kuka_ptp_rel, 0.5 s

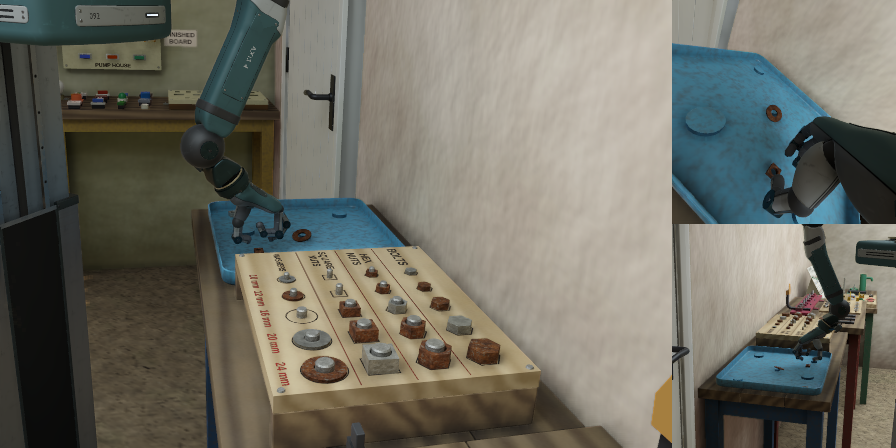R joints -50 88 118 -63 10, 262 272 24, -7 8 -99, 74 67 0, 19, tips 17 23 107, 17 71 107, 6 44 74. Torso joints 906. Base. Camera 817 -826 486, -32 89 -32, 93 36 5

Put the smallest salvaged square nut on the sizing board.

PTP_REL {A1 -0.07, A2 3.75, A3 -4.20, A4 0.45, A5 0.05}
GRIP(15.9)
SET_thumb({thumb_x 0.0, thumb_y 2.5, thumb_z -0.4})
SET_index({index_x 0.3, index_y -3.1, index_z 0.0})
